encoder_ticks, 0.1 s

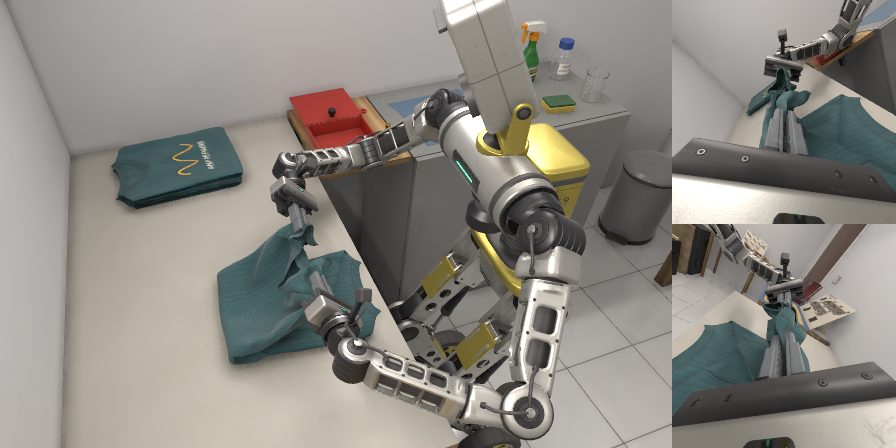R joints 29 36 -24 99 -61 65 -114, 448 -71 943, 4 100 -9, 67 4 74, 7. L joints 36 48 -39 99 -45 55 -124, 446 85 943, 6 -99 -9, -67 3 -75, 5. Torso joints 334. Base. Camera 585 779 1748, -18 -71 -68, -97 25 -1
2375,2452,1769,3170,1354,2785,750,7,2454,2590,1602,3176,1537,2678,640,5,334,0,0,2048

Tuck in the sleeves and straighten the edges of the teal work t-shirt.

2371,2451,1771,3169,1352,2802,712,8,2449,2588,1605,3174,1530,2695,606,2,334,0,0,2048
